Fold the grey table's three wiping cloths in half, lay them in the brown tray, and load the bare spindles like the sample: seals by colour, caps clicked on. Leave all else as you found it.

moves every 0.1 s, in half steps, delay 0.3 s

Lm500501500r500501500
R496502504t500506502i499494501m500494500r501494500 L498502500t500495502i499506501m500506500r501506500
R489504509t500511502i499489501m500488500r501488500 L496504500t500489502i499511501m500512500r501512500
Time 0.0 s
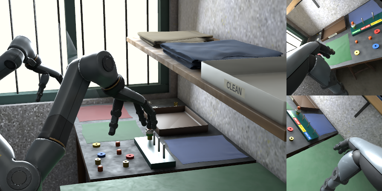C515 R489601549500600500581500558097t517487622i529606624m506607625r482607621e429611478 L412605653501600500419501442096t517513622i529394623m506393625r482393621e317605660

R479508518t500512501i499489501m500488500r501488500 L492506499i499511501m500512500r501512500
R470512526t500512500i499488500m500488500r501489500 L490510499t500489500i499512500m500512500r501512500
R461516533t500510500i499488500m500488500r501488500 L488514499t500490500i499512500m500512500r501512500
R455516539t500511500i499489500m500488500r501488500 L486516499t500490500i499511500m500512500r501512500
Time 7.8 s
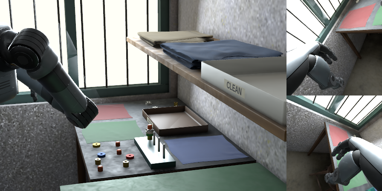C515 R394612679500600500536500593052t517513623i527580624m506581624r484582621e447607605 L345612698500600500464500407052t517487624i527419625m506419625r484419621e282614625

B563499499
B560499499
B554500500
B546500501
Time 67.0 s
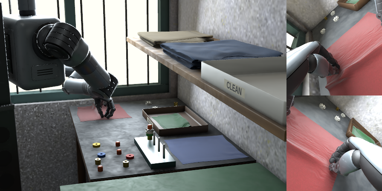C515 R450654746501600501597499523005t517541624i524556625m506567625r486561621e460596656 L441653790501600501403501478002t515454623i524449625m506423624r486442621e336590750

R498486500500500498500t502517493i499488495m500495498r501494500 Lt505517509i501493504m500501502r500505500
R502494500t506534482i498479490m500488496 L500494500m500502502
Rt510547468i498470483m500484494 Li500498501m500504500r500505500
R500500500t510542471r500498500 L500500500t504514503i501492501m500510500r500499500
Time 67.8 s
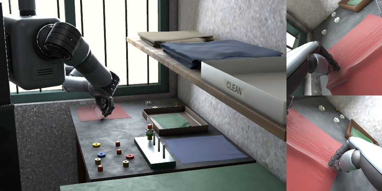C515 R450652746501600500597499523000t513553620i523545623m506560624r487551621e462594657 L440651790502600501403502478000t512447621i523454623m506433625r487446621e335589750

Rt503451502m500523500r498520498e509486509 L500498500t503521500i502480500m500483500r499483500
Ri502519498m500511499r499511497 L500496498t503520500i502481500m500482500r498480500
R500498500t503488499i501508498e508488507 Lt501519500i502482500m500482500r498482501
Re509484509 L500498498t501515500i501487501m500486500r498482500
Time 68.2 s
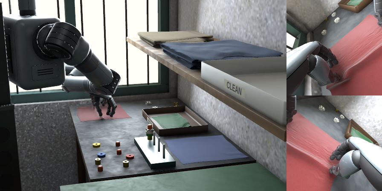C515 R450651746501600501597499523056t513515625i527584627m506589626r484589623e464591658 L440651790502600501403502478037t514480624i526426624m506426625r485431621e335589750

R500498500500500498500 L500498498i501492500
R500498500e508486507
Re509484509 L500496500500498498500
R500498502
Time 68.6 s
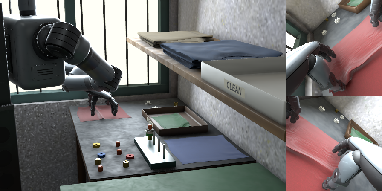C515 R450651746502600501597498523083t516497624i528596625m506597625r483596621e465589660 L441650790502600501403502478080t516501624i528405625m506405625r483408622e335589750

R498498502e506486506 L500498498
Re507482509 L500496498
R500498500
R500498500e506486504 L500498498
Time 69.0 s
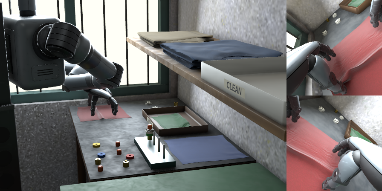C515 R450651746502600500597498522084t516497624i528596625m506597625r483597621e466586661 L441650790502600501403502477084t517504624i528403625m506404625r483404621e334589750

Re504486504 L500498498
hold
hold
R500504500 L496504500
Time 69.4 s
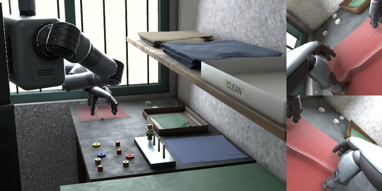C515 R450650747502600501597498523084t516497624i528596625m506597625r483597621e467584662 L441649790502600501403503477084t517504624i528403625m506404625r483404621e334589750

R498508500500498500500e502492506 L492508497
R498510500e503486508 L490510497
R500510500e504488506 L492510497
R500510498 L492510497
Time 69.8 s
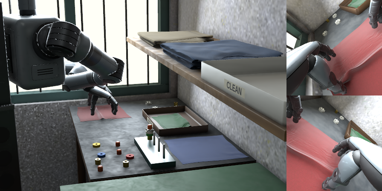C515 R450650747502600501597498523084t516497624i528596625m506597625r483597621e467583662 L440650789502600501403502477084t517504624i528403625m506404625r483404621e334589750

R498510498 L492510497
R498506500 L496506498
R500502500
hold
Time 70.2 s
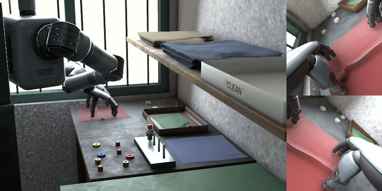C515 R450653747502600501597497523084t516497624i528596625m506597625r483597621e468581664 L438652789502600501403503477084t517504624i528403625m506404625r483404621e333589749

hold
R500502500 L500500500
L500502500
R500504500 L500506500
R500506500 L500506498
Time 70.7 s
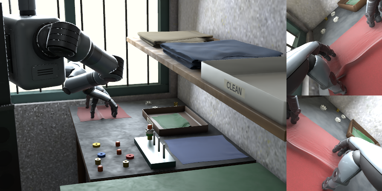C515 R450654747502600501597498523084t516497624i528596625m506597625r483597621e467582664 L438653789502600501403502477084t517504624i528403625m506404625r483404621e332589748

R500506500 L500506498
Rt501500500 L500508500t500499500
hold
Lm500499500
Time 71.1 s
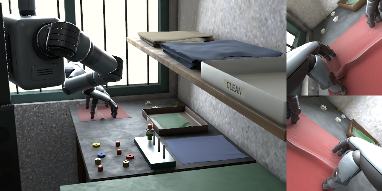C515 R450654747503600501597497523084t516497624i528596625m506597625r483597621e467582664 L438653789502600501403503477084t516504624i528403625m506404625r483404621e333589748

Lt501498500
Rt501500500m500499500
R502506500
hold
Lt501497500m500499500
R500506500
Lm500498500
Rt500505500i500496500m500494500r501494500 Lt501492500i499506500m500505500r500505500
L500508500t500492501
Rt500506500i500496500r501494500 Lt500492501r500505500
Rt500507501i500496500m500494501r501494500 Lt500497500i499505500m500505500r500505500
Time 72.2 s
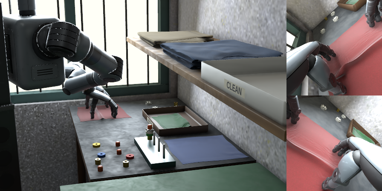C515 R450654747502600501597497524083t517497623i528595625m506597624r483596621e467582664 L438653789503600501403503477082t517503623i528405625m506404624r483405621e333590748

R502506500i500496500r501494500 Li499505500m500506500r500505500
Rt500507501i500496500r501495500 L500506500i499505500r500505500
Ri500496500m500499500r500495500 Lt500497501i499505500m500505501r500505500
Rt501505500i500496500r500495500 L500508500i499505500m500505500r500505500
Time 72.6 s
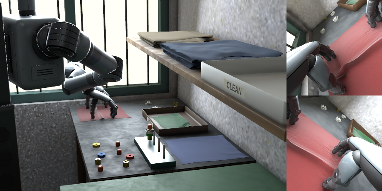C515 R450654747503600501597497524077t516500623i527590625m506595624r484587621e467582664 L438653789502600501403503477076t517502623i527412625m506407624r484412621e333590748

Ri500496500r500495500 Li499505500m500505500r500505500
R502506500i500496500m500499500r500495500 Lt500498500i500505500m500505500r500505500
Rt500506500i500496500r500495500 L498508500t500499500i500505500m500505500r500505500
Rt500507500i500495499r500495500 Lm500505500r500505500
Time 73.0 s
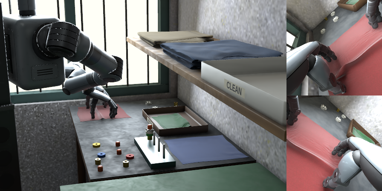C515 R450654746502600501597498524074t516501623i527586625m506596624r484582621e467582664 L438653789503600501403503477072t516502623i527417625m506410624r484417621e333590748

Ri500495500r500495500 Li500505500r500505500
Rt501507500i500495500r500495500 Li500505500m500505500r500505500
Rt501507500i500495500r500495500 Lm500505500r500505500
Rt501507500r500496500 L498510500i500505500m500505500r500505500
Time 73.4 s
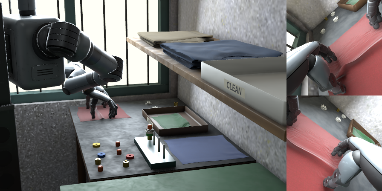C515 R450654747502600501597498523070t516503623i527581624m506596624r485576621e467582664 L438653789503600501403503477069t516502623i527419625m506415624r485423621e333590748

Rt500507501i500495500r500496500 Lm500505500r500505500
Rt500508500i500495500r500496500 Li500505500m500505500r500505500
Rt500503500i500495500r500496500 L496508500i499505500m500505500r500505500
Rt500502500i500495500r500496500 Lm500505500r500505500
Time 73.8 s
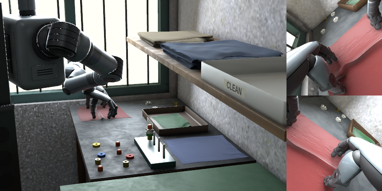C515 R450654746502600501597498523065t517506623i526577625m506596624r485570621e467582664 L438653789503600501403503477066t516503623i526421625m506418624r485429621e333590748

Rr500496500 L496510500i499506500m500505500r500505500
Ri499495500r500496500 Li500502500m500505500r500505500
Ri499494499r500496500 Lm500505500r500505500
Rr500496500 Lm500505500r500505500
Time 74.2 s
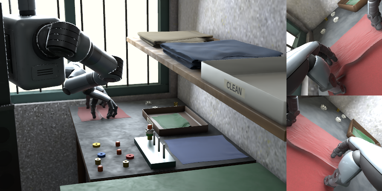C515 R450654747502600501597498523063t516506623i526574625m506595624r486566621e467582664 L438653789503600501403503477063t516502623i526422625m506423625r486435621e333590748

Rt501512500i499494499m500497500r499514500 L496508500t501497500i500502499m500501499r500499500
Rt502531496i499486496m500491500r499516500 Lt501478501i499512498m500506498r499491500
R502504500t504549487i498478492m500484499 L496510500t503458496i498522494m500512496
Rt505551482i498476490m500481498r500502500 Lt504444489i498528491m500515496r499494500
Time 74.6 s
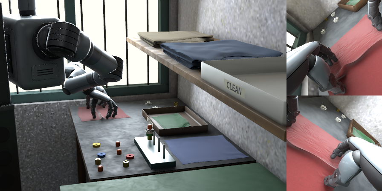C515 R450654747502600501597498523060t516506623i526569624m506595624r486563621e467582664 L438653789503600501403503477061t516502623i526424625m506425625r486440621e333590748

Rt504534484i498480492m500482497r501493500 Lt504447486i498522492m500513496r500501500
R504506500t504524488i498480494m500485498r501489500 L506508500t505460482i498520493m500517496r501508500
Rt505524488i498478492m500489498r501490500 Lt504474486i498518494m500516497r501513500
Rt506526486i498476490m500491499r501491500 Li498520493m500516497r501514500
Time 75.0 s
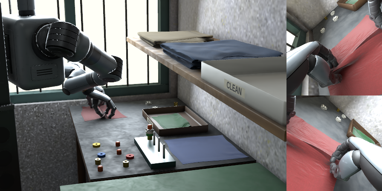C515 R450654747502600501597498524007t517543617i524555620m506576623r485574621e467582664 L437654789502600501403502477003t518463620i524447619m506439621r486432621e333590748

R502506500t506529484i498474488m500492499r501492500 Lt505471485i498522491m500515496r501512500
Rt506530483i498472487m500493499r501493500 L498508504t505468483i498523490m500516495r501509499
R502508500t507532481i498471486m500493498r501494500 Lt505466481i498525489m500517494
Rt508532481i497470486m500493498r500495500 L498508504t506463479i498526487m500517493
